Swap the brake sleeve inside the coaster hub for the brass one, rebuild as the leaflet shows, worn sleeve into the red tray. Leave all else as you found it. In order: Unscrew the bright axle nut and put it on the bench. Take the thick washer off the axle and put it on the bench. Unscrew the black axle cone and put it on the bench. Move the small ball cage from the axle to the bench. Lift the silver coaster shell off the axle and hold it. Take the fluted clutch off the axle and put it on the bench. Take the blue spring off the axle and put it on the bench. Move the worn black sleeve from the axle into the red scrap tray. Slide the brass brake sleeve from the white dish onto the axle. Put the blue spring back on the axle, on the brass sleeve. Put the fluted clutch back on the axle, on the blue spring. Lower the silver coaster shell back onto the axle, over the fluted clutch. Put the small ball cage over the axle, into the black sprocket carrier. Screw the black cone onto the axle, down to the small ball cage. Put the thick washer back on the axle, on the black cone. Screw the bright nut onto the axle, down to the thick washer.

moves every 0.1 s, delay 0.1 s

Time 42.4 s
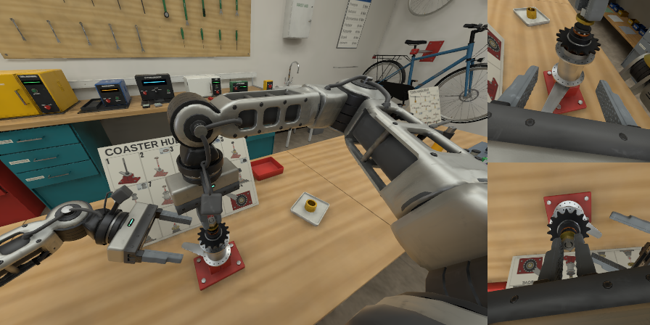C534 R485571302500600500423500436017e552518329 L469586303593537506506500400080e388559234

R501500500500441500500
R500500500500444500510
R500500500500464500508
hold
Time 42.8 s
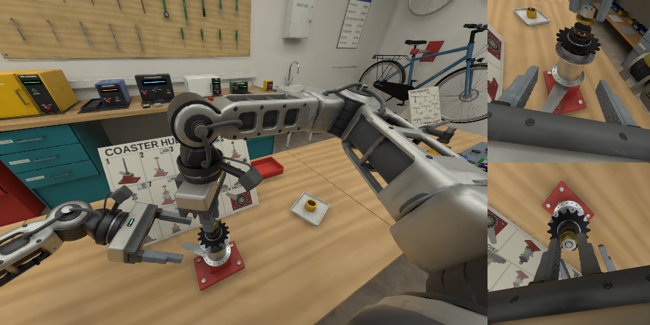C534 R485571302500600500496500400024e551522329 L469586303593537506506500400080e388559234

R500500500500498500500
R500500500500504500500
R500500500500524500500
R500500500500546500500e502492499
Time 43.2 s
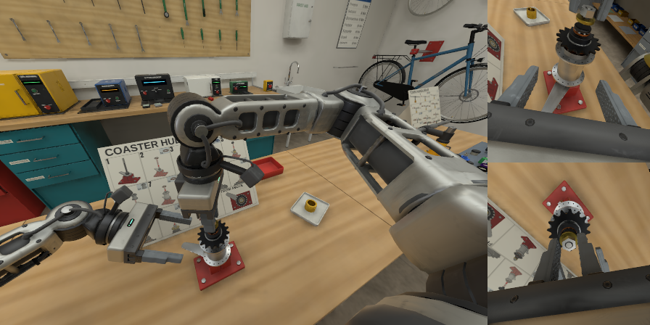C534 R485571302500600500492500400025e551522329 L469586303593537506506500400080e388559234

R500500500500558500500
R500499500500560500500
R500499500500560500500
R500500500500559500500e501490498
